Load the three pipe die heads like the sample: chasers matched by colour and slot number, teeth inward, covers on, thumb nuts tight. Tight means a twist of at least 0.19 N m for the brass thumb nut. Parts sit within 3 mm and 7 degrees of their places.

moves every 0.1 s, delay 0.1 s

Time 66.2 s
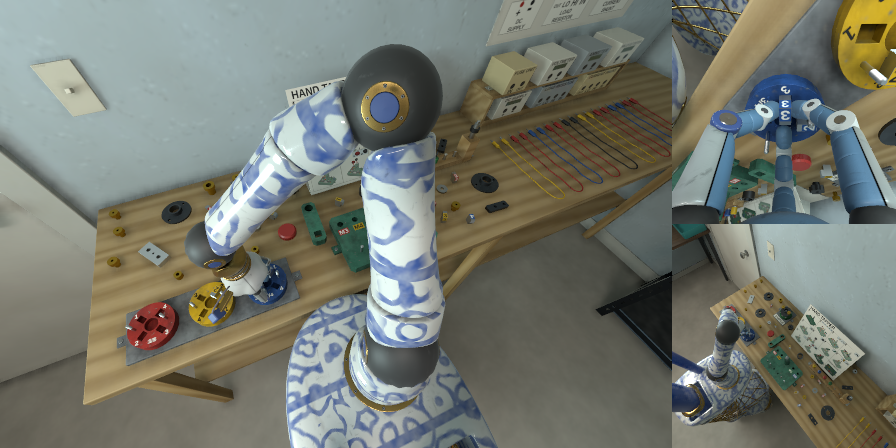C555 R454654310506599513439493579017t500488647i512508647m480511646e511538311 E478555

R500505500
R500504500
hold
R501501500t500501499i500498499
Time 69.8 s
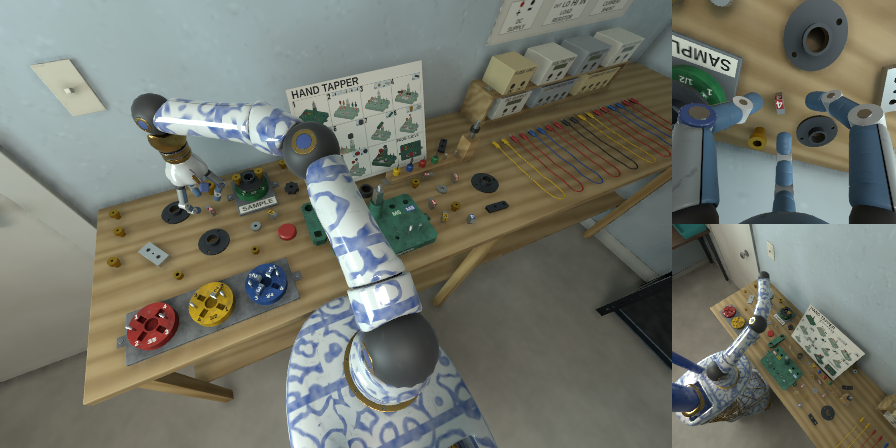C555 R409643366500600499403499474049t500468646i528516647m472516646e487579341 E478555

R490520512502493500500
R496518506502497500500
R498509502
hold
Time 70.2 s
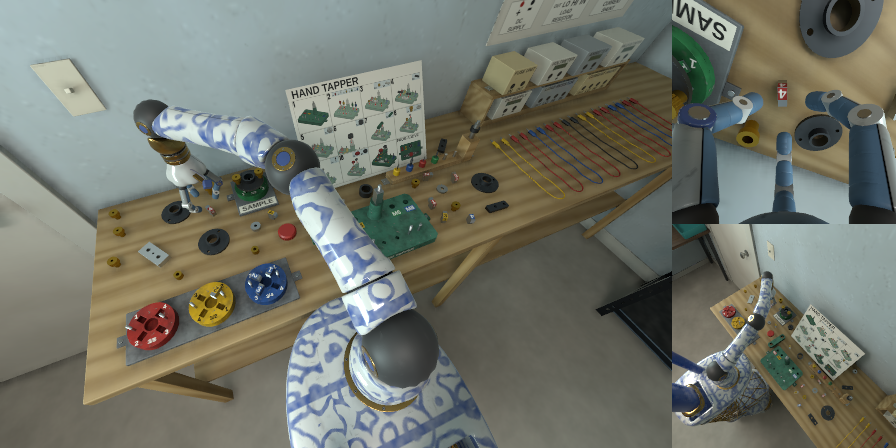C555 R404651373501600499408500461049t500468646i528516647m472516646e478587339 E478555

hold
R500500500
R501505500
R502510500
R502513500
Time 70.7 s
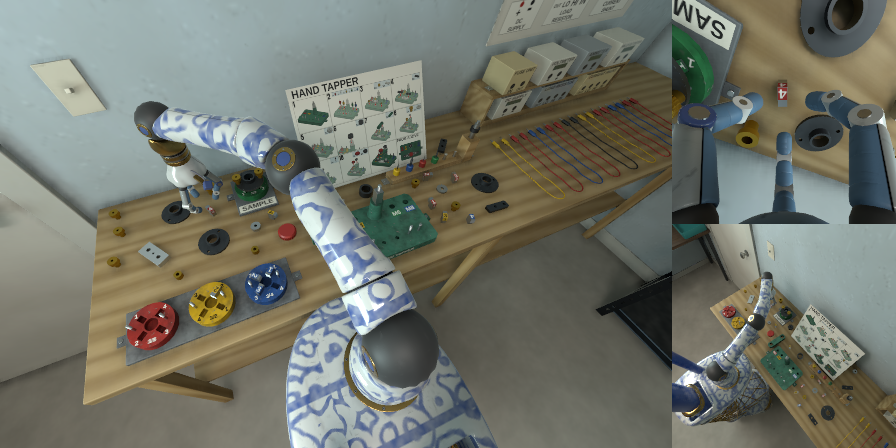C555 R404652373500600500408500461049t500468646i528516647m472516646e479588340 E478555

R501513500
R500513500
R500513500e502509504
R500512500
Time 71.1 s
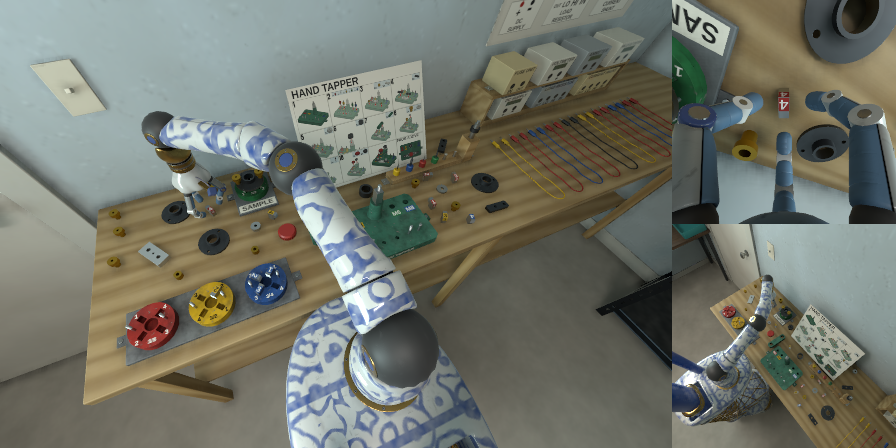C555 R405657373500600500408500461049t500468646i528516647m472516646e479590341 E478555

R500509500
R500504500
hold
hold
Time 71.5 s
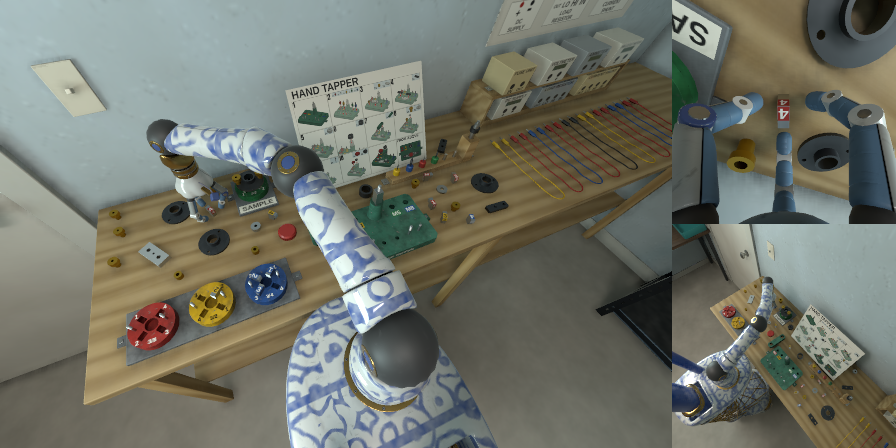C555 R405661373500600500408500461049t500468646i528516647m472516646e480592342 E478555

hold
R500500500
Rt500513502i492495502
hold
Rt500515500i491495501
Rt500510498i488493498
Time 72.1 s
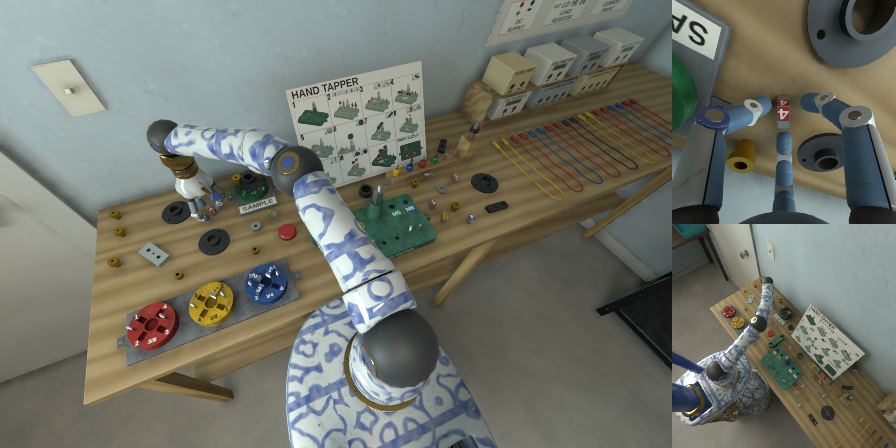C555 R404662373500600500408500461037t500479648i523513649m472516646e480592342 E478555

hold
hold
Rt500501500
Ri496498499
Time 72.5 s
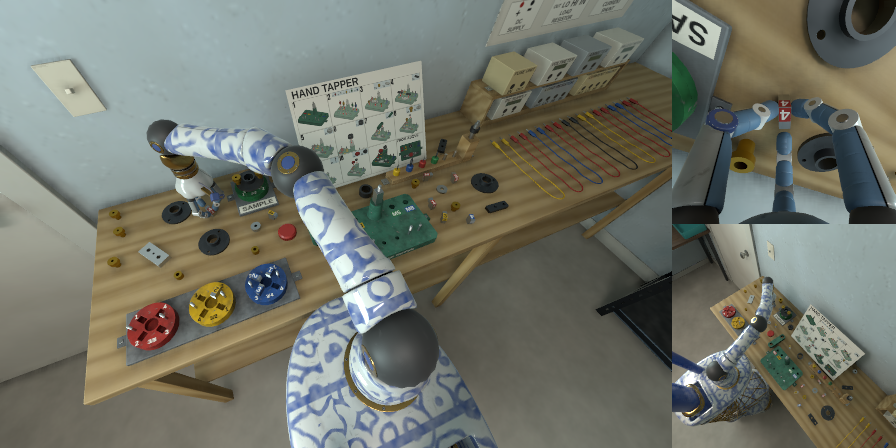C555 R404662373500600500408500461025t500486647i514508647m472516646e480592342 E478555

Rt500502500i494497498
Rt500503500i493497497
Rt500504499i493496497
Rt500505498
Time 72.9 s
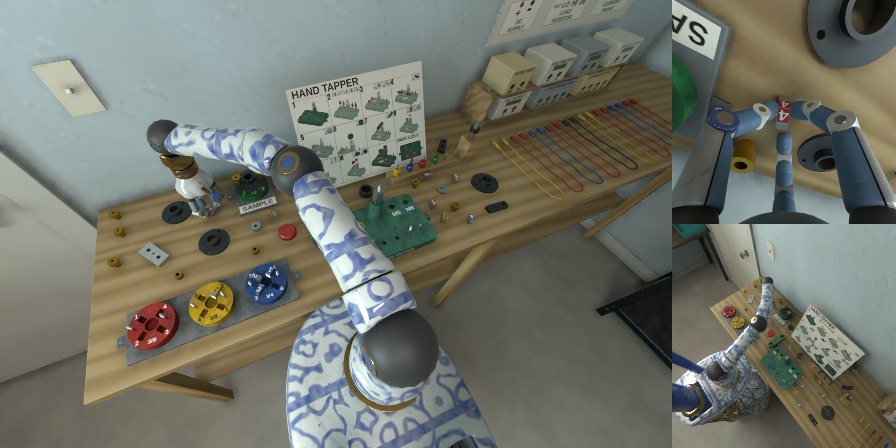C555 R404662373500600500408500461024t500486648i511508647m472516646e480592342 E478555

Ri495494496
R501492500
R501479500
R500466497500498500500
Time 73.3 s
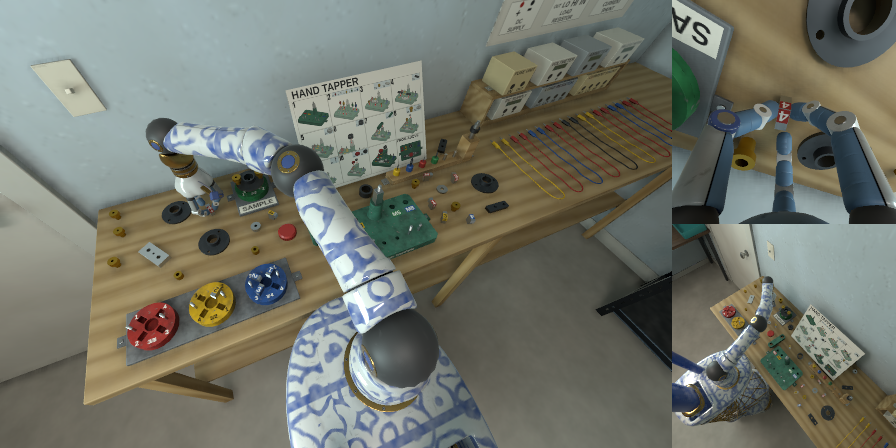C555 R405661373500600500408500461023t500486647i510508646m472516646e480592342 E478555

R499458493500495500500
R498460480500485500500
R496468462500472500500e510479496
R495480447500461500500e512482498
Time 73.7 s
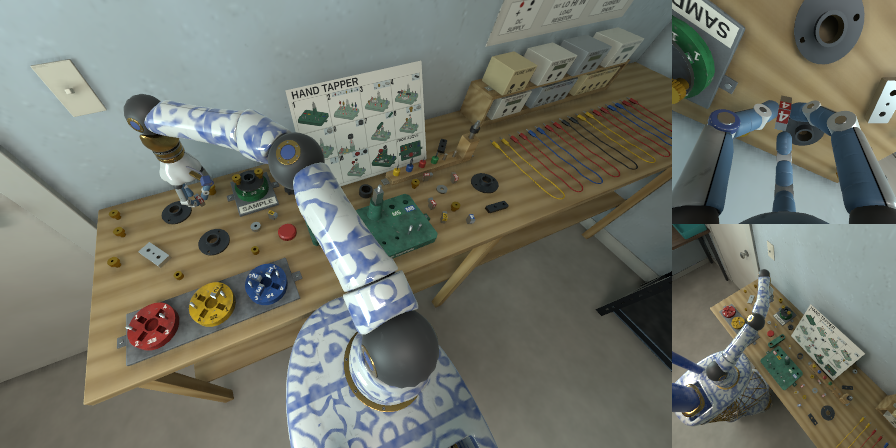C555 R404643367500600500415500447023t500486647i510508646m472516646e480584339 E478555

R495490440500455500500e510487499
R494497437500452500500e505492498
R494499436499451500500e499495497
R494500435499451500500e494498496
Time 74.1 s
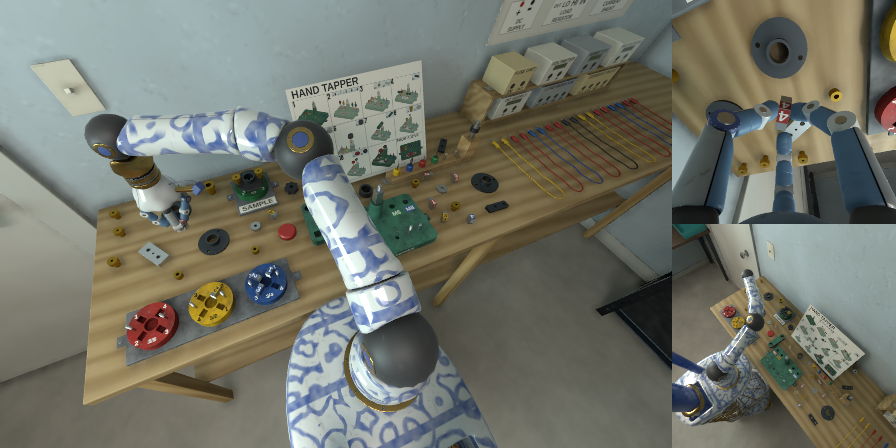C555 R402639341499600501466500406023t500486647i510508646m472516646e485577338 E478555

R494501435499452500500e490501495
R494501436499453500500e486504494
R494500437499453500500e482505492
R495501443499457500500e481506491
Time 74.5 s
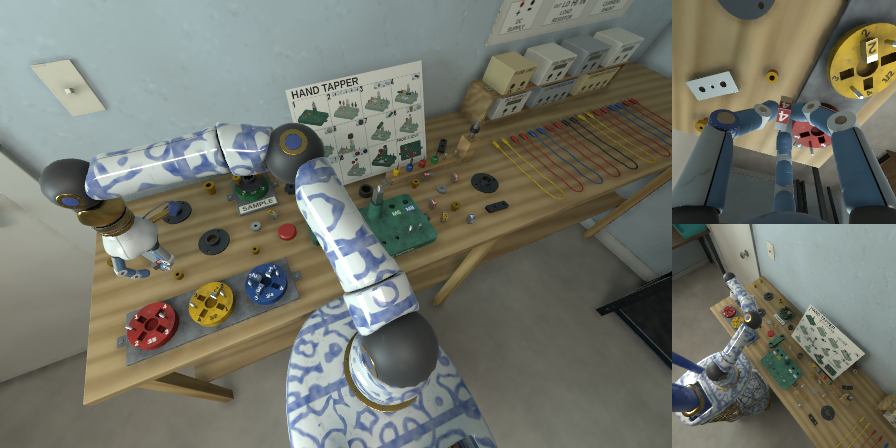C555 R400639314499600500535500406023t500486647i510508646m472516646e481577336 E478555

R496504454499465500500
R497511468499476500500
R498520482499487500500
R499519492499494500500
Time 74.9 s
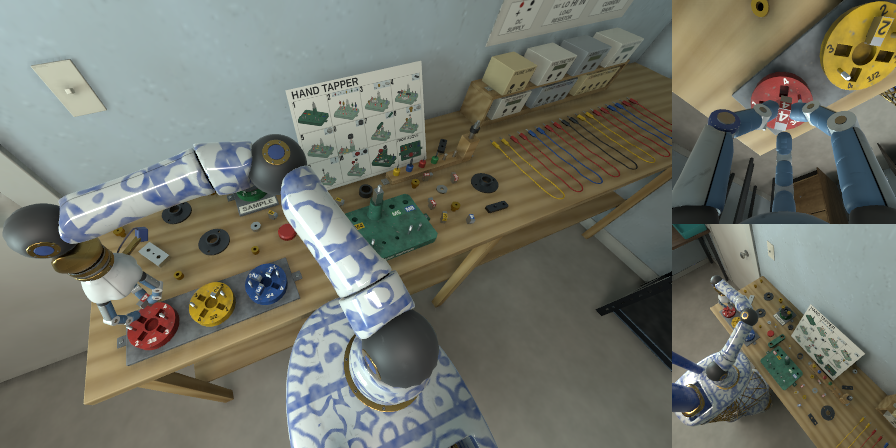C555 R399643297499600498573499432023t500486647i510508646m472516646e474579332 E478555

R500510498
hold
hold
hold
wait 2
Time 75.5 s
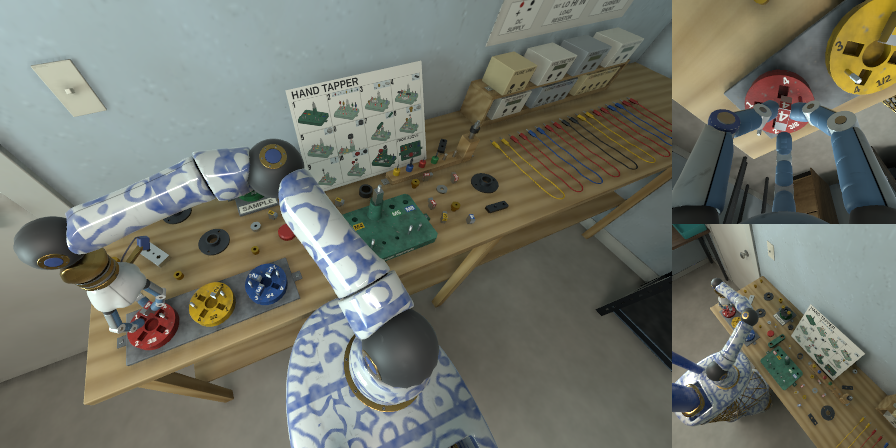C555 R399647295500600498575499434023t500486647i510508646m472516646e472582333 E478555

hold
R501499501
hold
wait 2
R499505499501498502500
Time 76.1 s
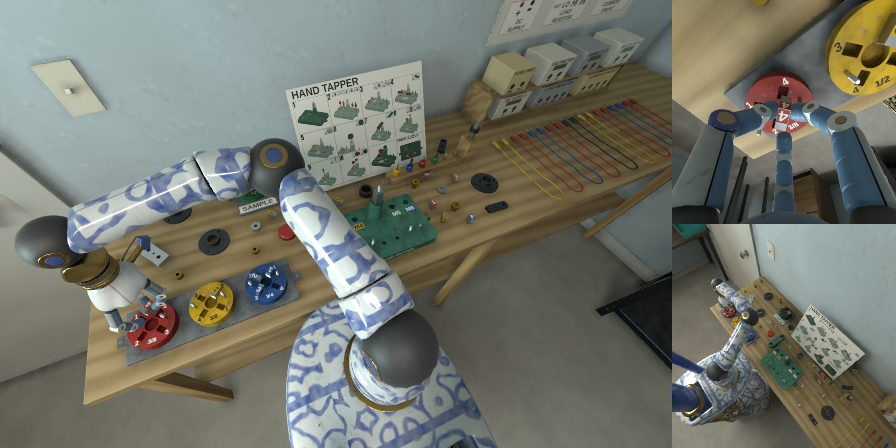C555 R399647296499600498575499434023t500486647i510508646m472516646e473582333 E478555

R499509499501496504500
R500511499
R500510500500499502500e501508504
R500507500
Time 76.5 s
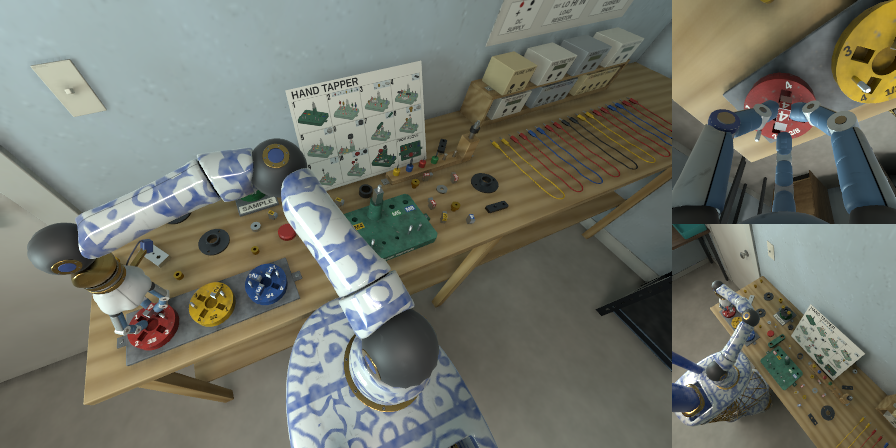C555 R398651295496600498578502437023t500486647i510508646m472516646e473582334 E478555

R500504500
hold
hold
R501500500
hold
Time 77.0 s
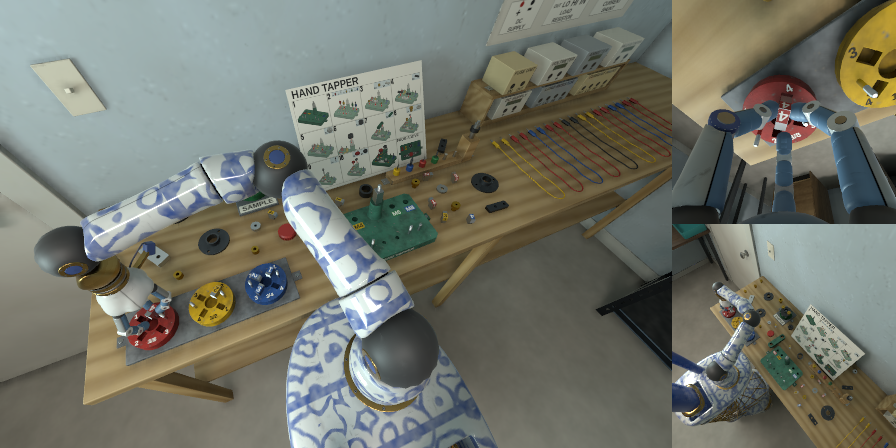C555 R398652295495600498578503437023t500486647i510508646m472516646e474584335 E478555

R500500500
R500501500
R501502500501500501500
R501502500
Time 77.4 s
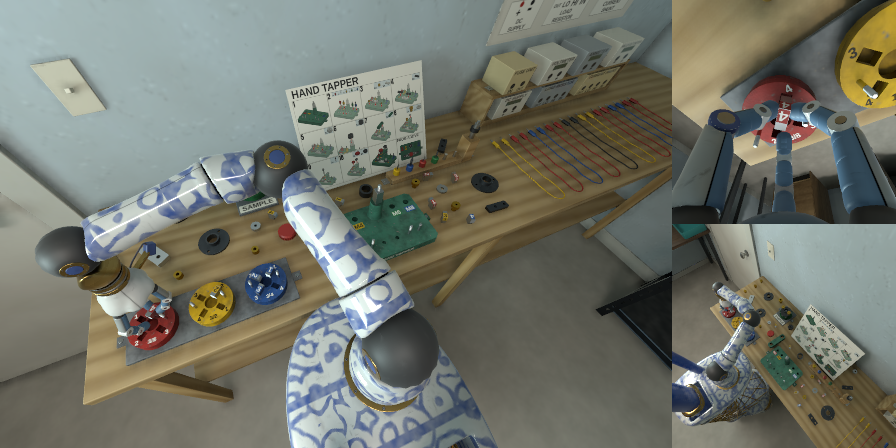C555 R398652295495600498578503437023t500486647i510508646m472516646e474584335 E478555

hold
R500501499
R500501499
R500501500
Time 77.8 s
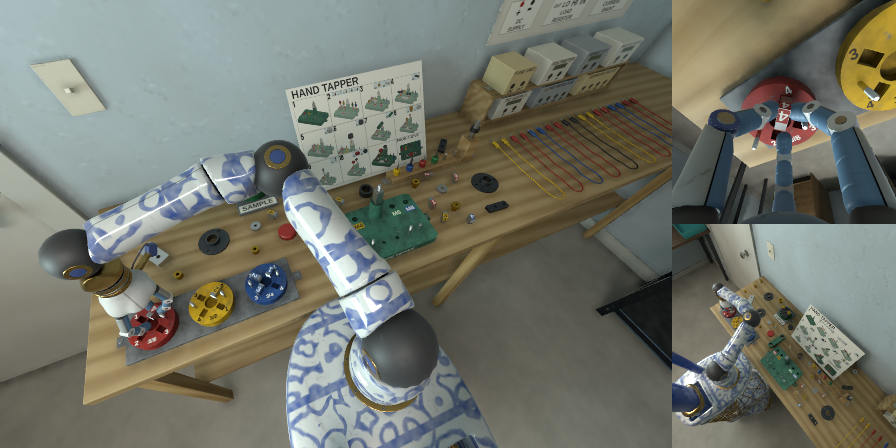C555 R398653295494600499578504437023t500486647i510508646m472516646e474584335 E478555

R500501500
R500501500
R500502500
hold
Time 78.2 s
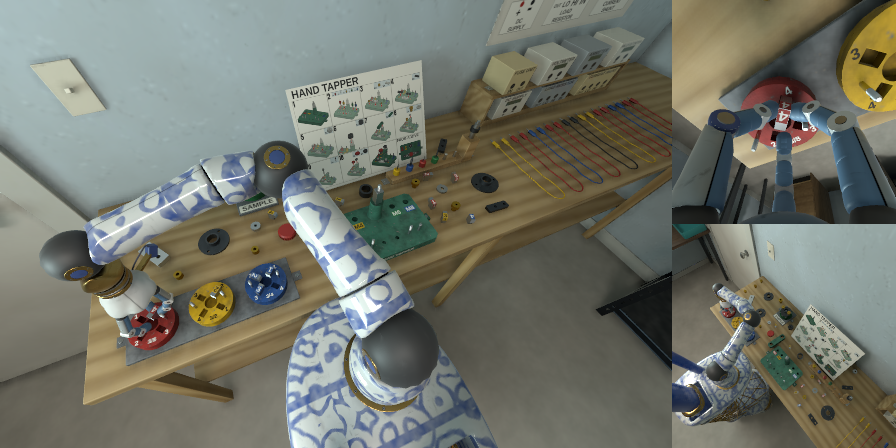C555 R398654295494600499578504437023t500486647i510508646m472516646e474584335 E478555

hold
hold
R500503500
R500506500
hold
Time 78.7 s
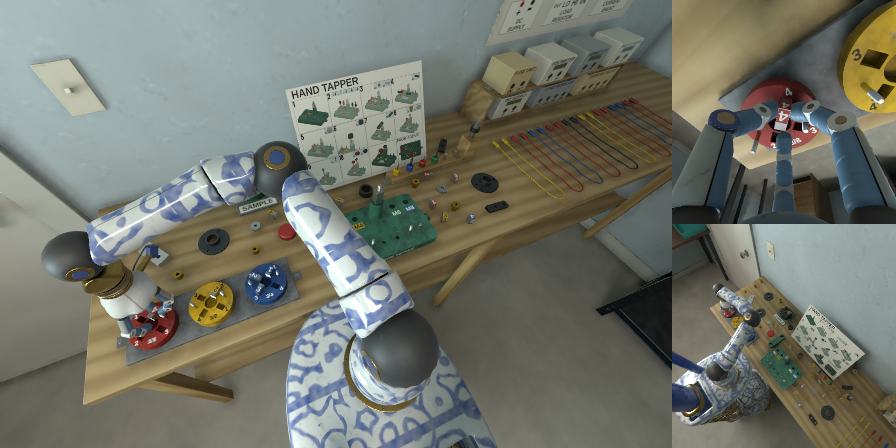C555 R398655295494600499578504437023t500486647i510508646m472516646e473585335 E478555

R501501500
hold
R500500500
hold
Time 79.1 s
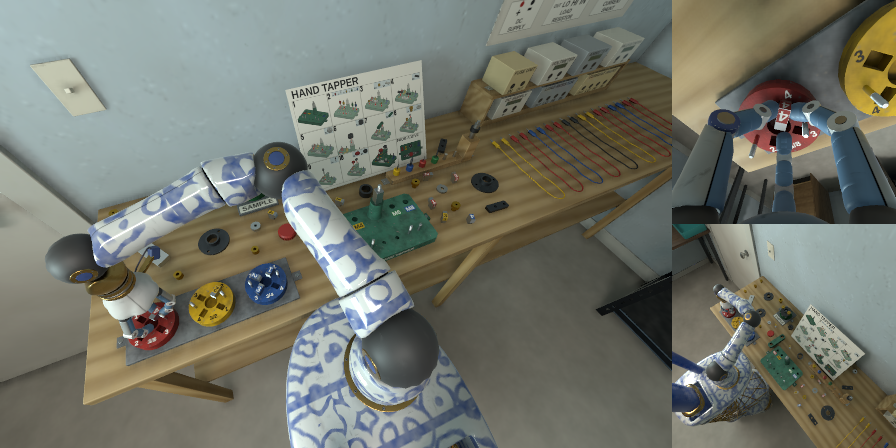C555 R398656295494600499578504437023t500486647i510508646m472516646e473585335 E478555

hold
Rt500488498i508505499
Rt500490497
Rt500490497i508505499
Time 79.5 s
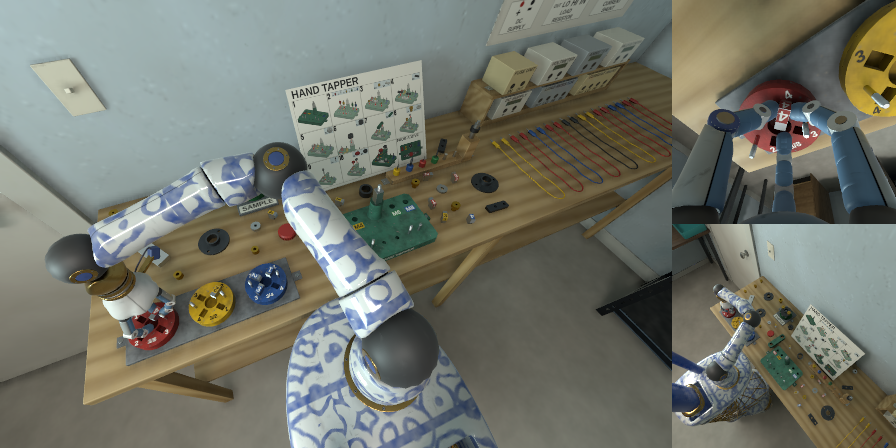C555 R398656295494600499578504437025t500485647i511508646m472516646e473585335 E478555

Rt500493500i507504501
Rt500498502i504501501
Rt500501502i502499501
Rt500503501i500498501
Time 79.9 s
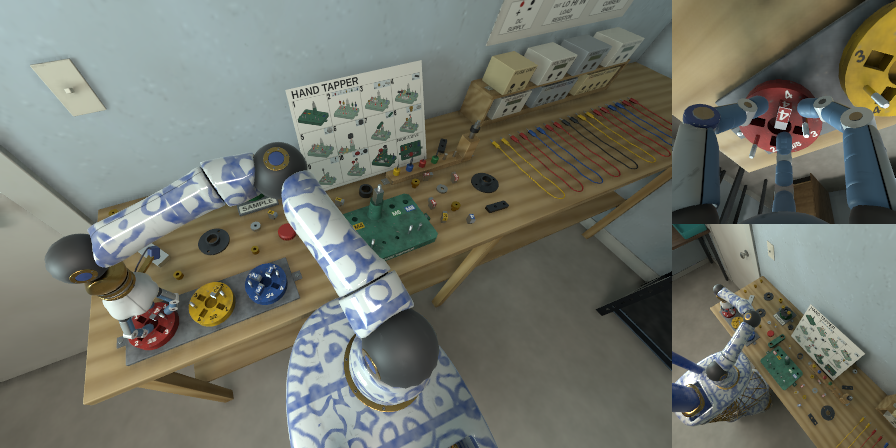C555 R398656295494600499578504437038t500474645i519513645m472516646e473585335 E478555

Ri499497502
Ri499497502
Rt500501500i499497502
R500501500i500497501
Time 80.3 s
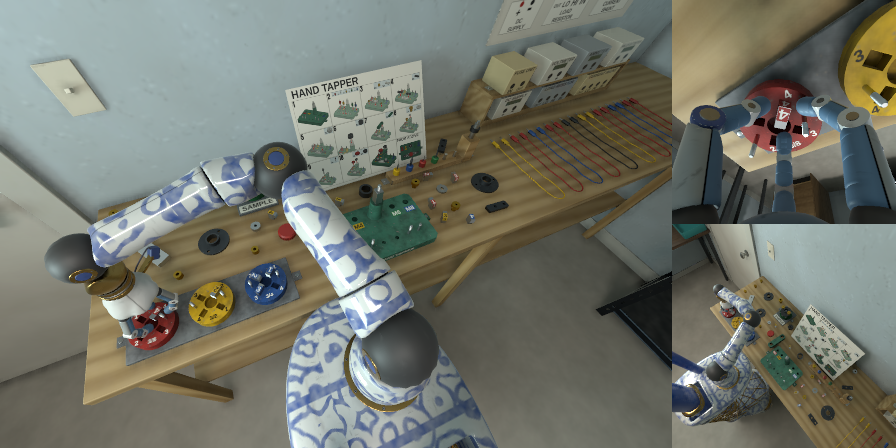C555 R398656295494600499578504437036t500476646i519511647m472516646e473585335 E478555

Ri502498501
R500499500t500495500i506504499m504498500
R500488500t500491500i512508498m499500500
R500473500m499500500
R503458501500501500500i506504500e507482497
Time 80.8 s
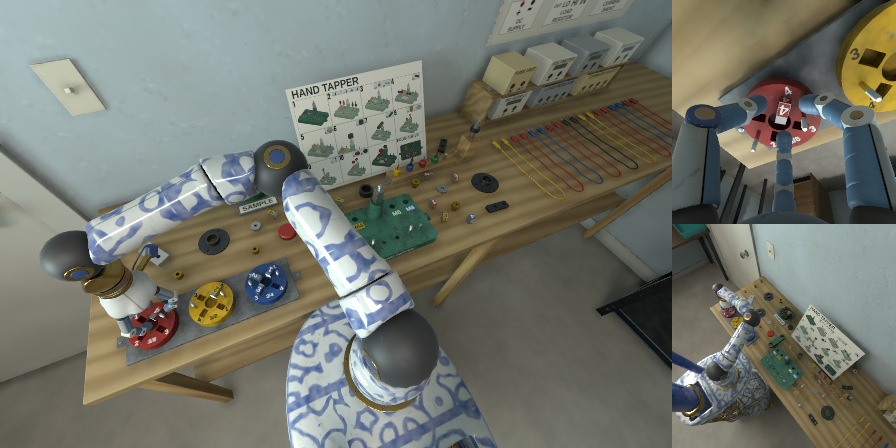C555 R399652295494600499578504437043t500471646i525514646m473516646e474584335 E478555

R509451502500504500500e511479498
R524458505500509500500e524476503
R540470509500515499500e537476509
R554484513499521499500e550479514
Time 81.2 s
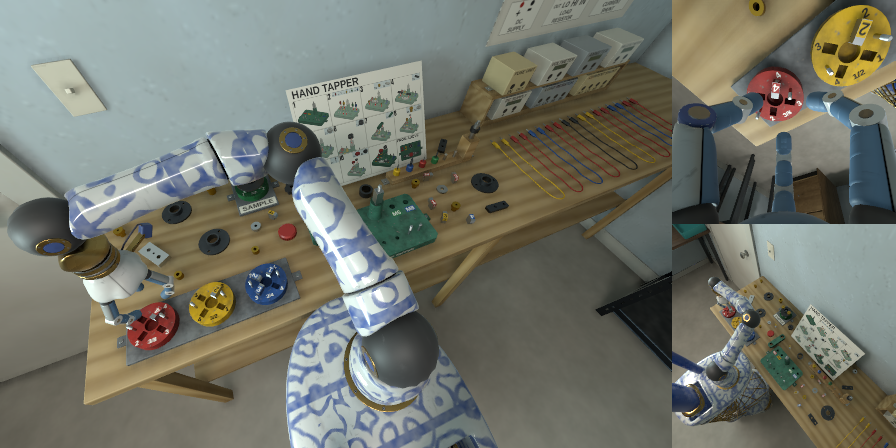C555 R406635297494600500571505430049t500468646i529517647m472516646e480575335 E478555

R562495516499526499500e559481514
R566500520499530498500e565483511
R566500522499532498500e567485505
R564501525499534498500e568487500
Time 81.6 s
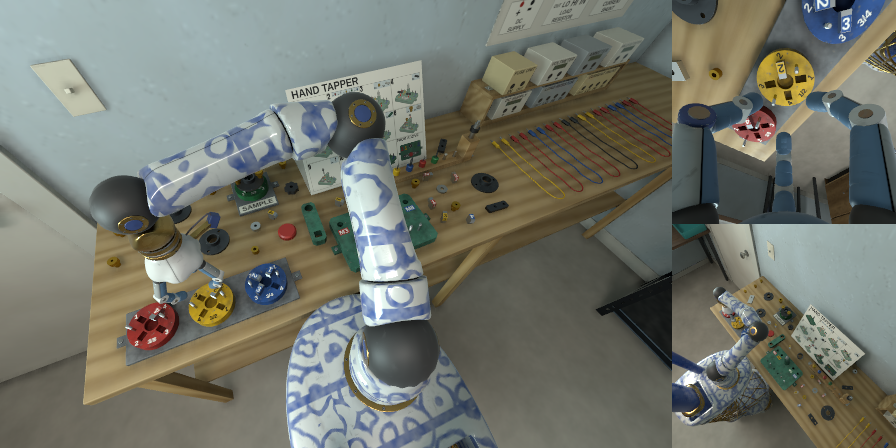C555 R428632303494600502544504410049t500468646i529517647m472516646e504566340 E478555

R563501528499536498500e569490494
R561500532499537498500e569493489
R560500535499536498500
R559501536498536498500
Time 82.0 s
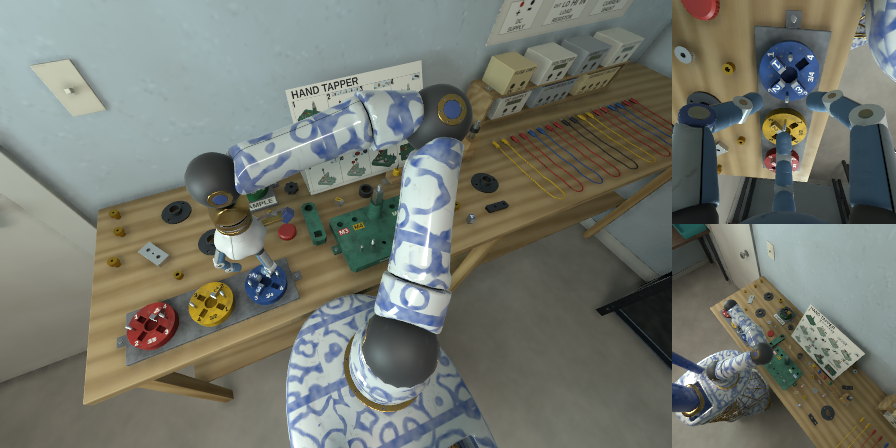C555 R454632315496600503494503400049t500468646i529517647m472516646e534562338 E478555

R559501536499535499500
R560500535499534499500e558505471
R562500532499533499500e553507467
R563501529499533499500e549507462
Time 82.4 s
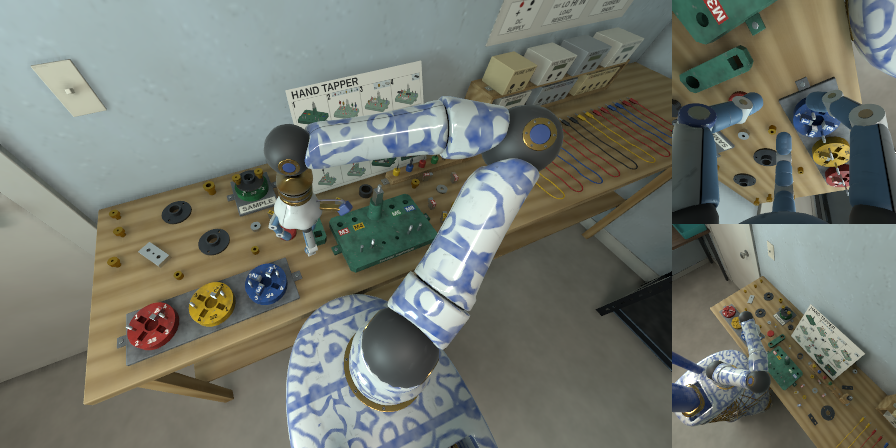C555 R482632332498600503441501419049t500468646i529517647m472516646e561563328 E478555

R564500526500532499500e544507458
R565500523500532498500e539507457
R567500520500533499500
R567500518499534499500
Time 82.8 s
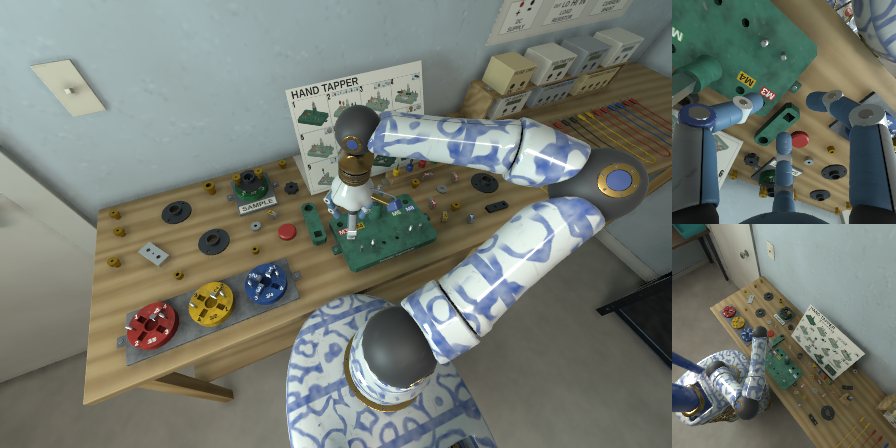C555 R505632342499600502414501449049t500468646i529517647m472516646e581567311 E478555

R567500517499535499500
R567500519500535499500e515503463
R567500520500535499500e511503469
R566500523500535499500e506501478
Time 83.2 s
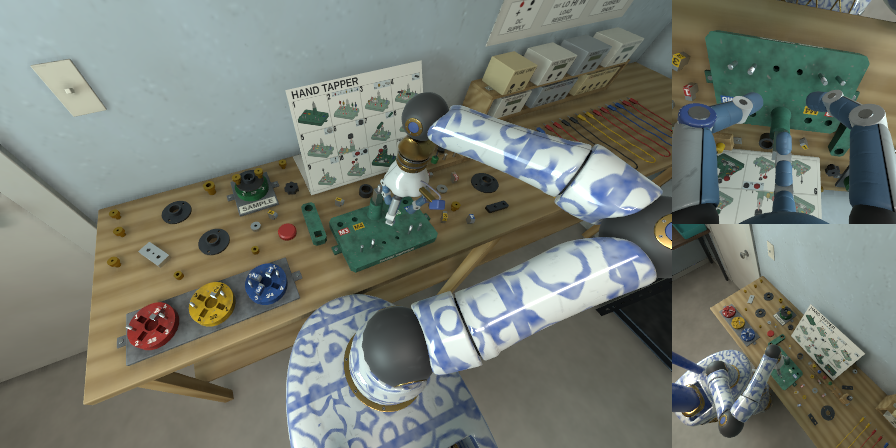C555 R537632351500600501400500503049t500468646i529517647m472516646e591569292 E478555

R564501526500534499500e503500488
R561505528500531499500e502502497
R555511528500527500500e502505505
R544525523501521499500e505512508
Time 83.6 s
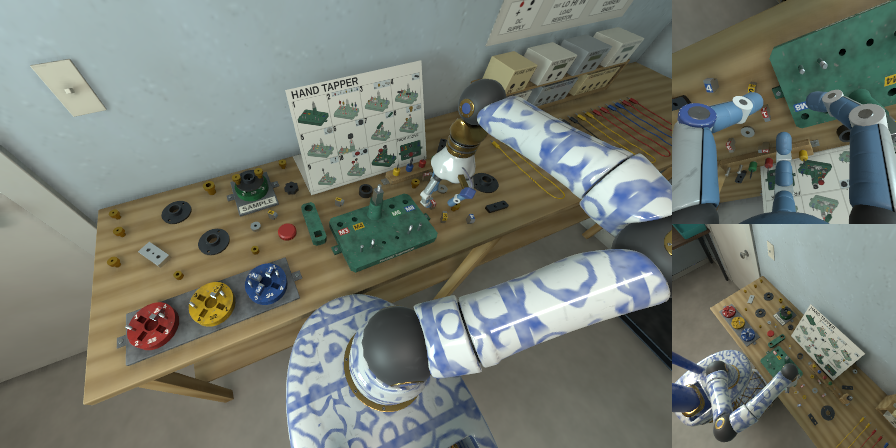C555 R562633363499600499412500548049t500468646i529517647m472516646e593570287 E478555

R532538518501515499500e507517509
R518540510501508499500e507518507
R508533505501504499500e506515504
R502519501
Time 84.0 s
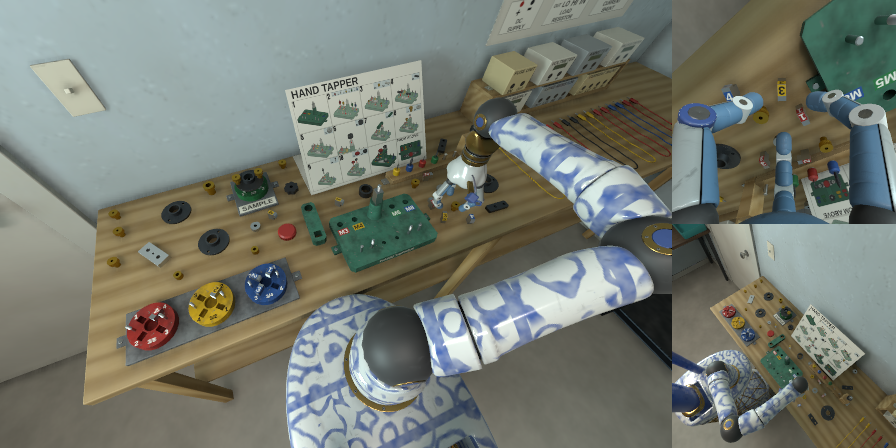C555 R574647369499600499423500564049t500468646i529517647m472516646e596577291 E478555

R500507500
hold
hold
R501506500500499500500
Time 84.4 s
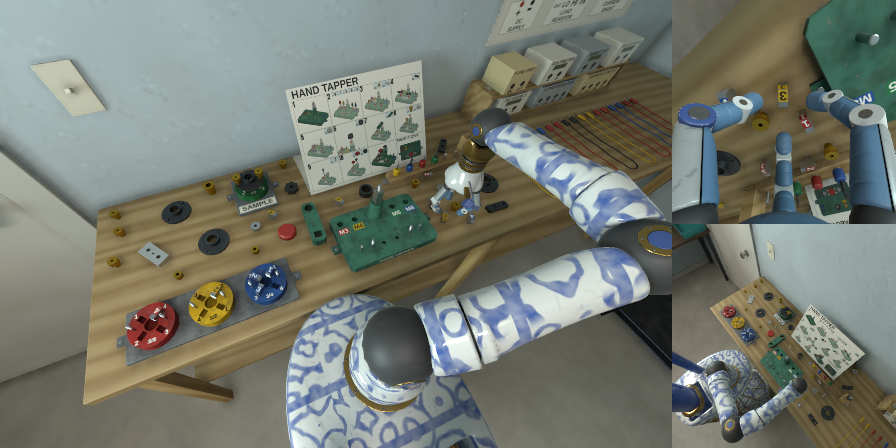C555 R574651369500600500423500564049t500468646i529517647m472516646e597579291 E478555

R501511501500498500500
R501513501500498500500
R501513500500498500500
R501514500
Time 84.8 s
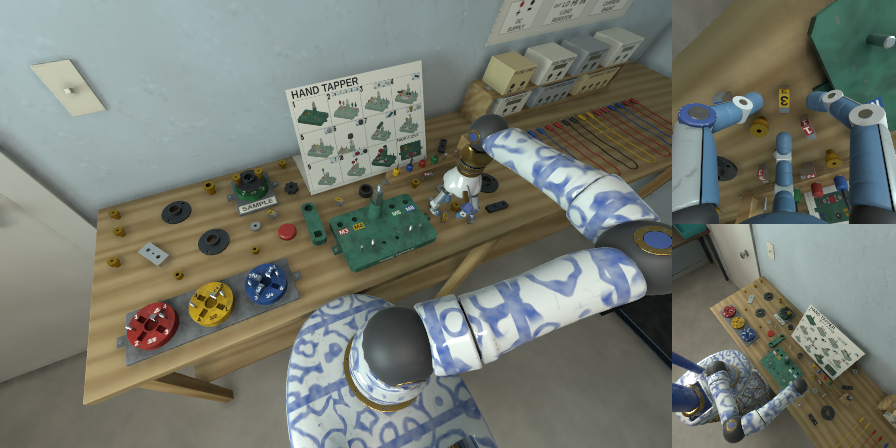C555 R574655369500600500422500563049t500468646i529517647m472516646e597581292 E478555

R500514500
R500512500
R500509500
Re502505500
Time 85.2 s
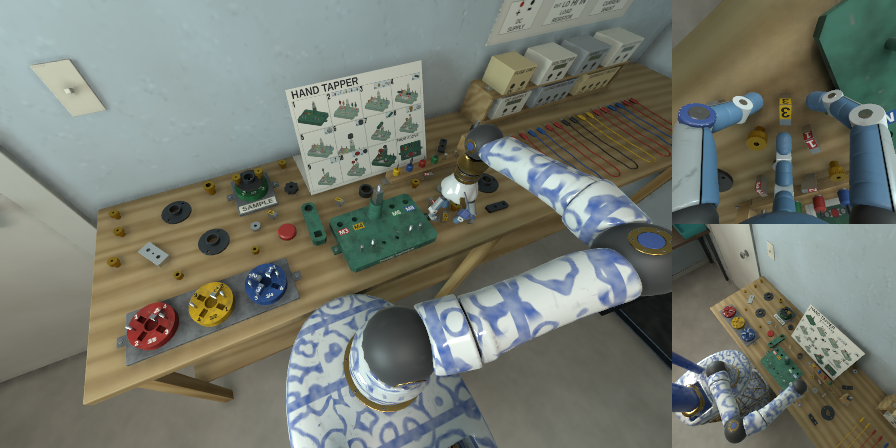C555 R575661369500600500422500562049t500468646i529517647m472516646e598583292 E478555

hold
R500500500
hold
Rt500510500i491495500
Rt500512502i491495501
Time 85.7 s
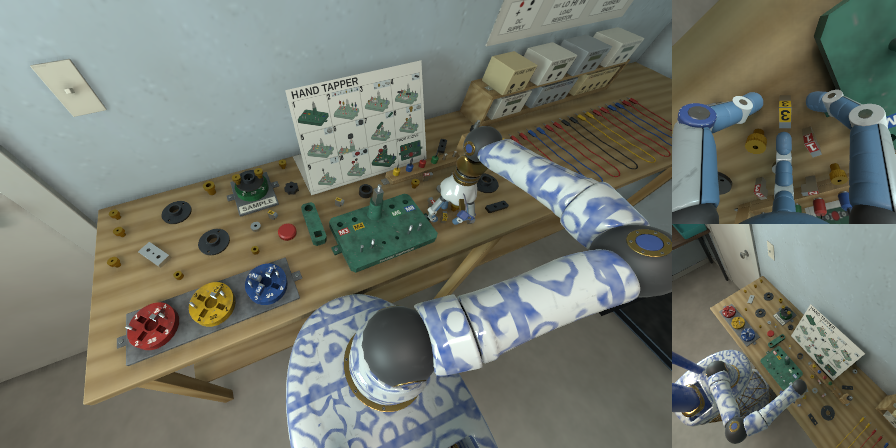C555 R575662369500600500422500562049t500468646i528517647m472516646e599584293 E478555

Rt500512502i491495501
Rt500513500i490494500
hold
hold
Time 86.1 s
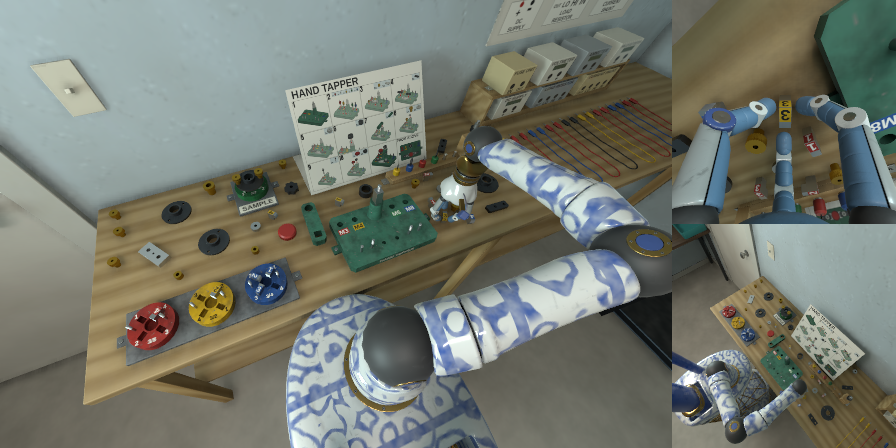C555 R575662369500600500422500562030t500484648i517510648m472516646e599584293 E478555

hold
Rt500502499i498498499
Rt500503498i497497498
Rt500504498i496496497
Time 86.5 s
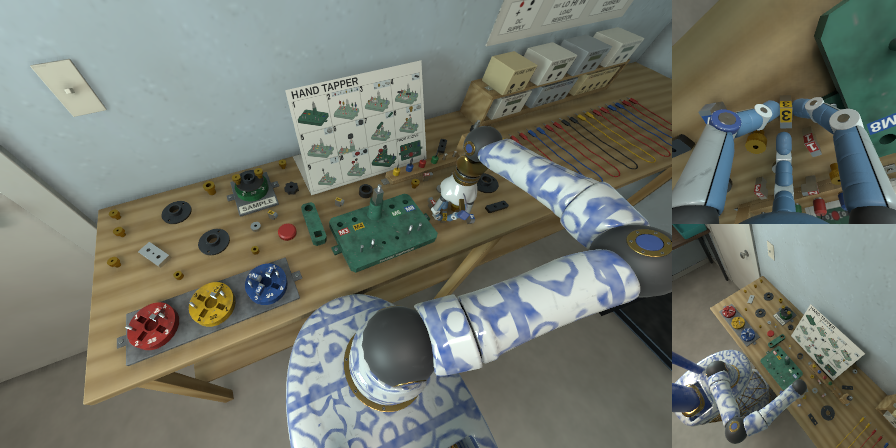C555 R575662369500600500422500562025t500487647i515509647m472516646e599584293 E478555

Rt500504498i495496497
Ri494495496
Rt500504499
R500497500
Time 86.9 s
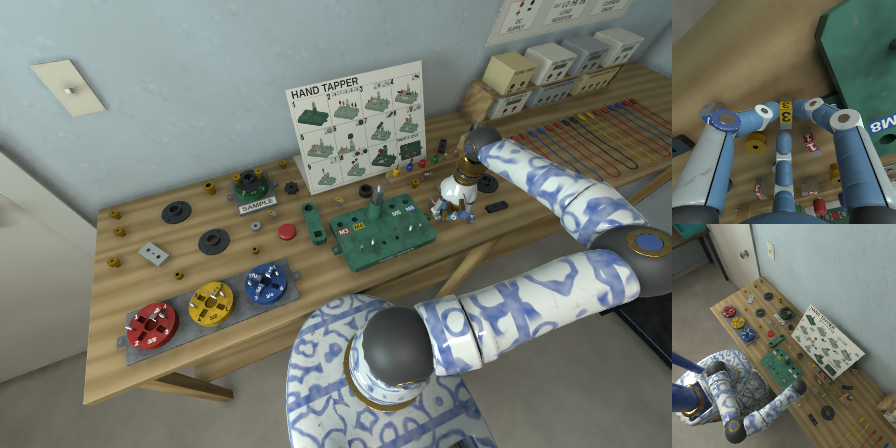C555 R575662369500600500422500562024t500488646i513508646m472516646e599584293 E478555

R500485500
R499471499
R495458498500502500500e493480495
R489452496500504500500e491478494
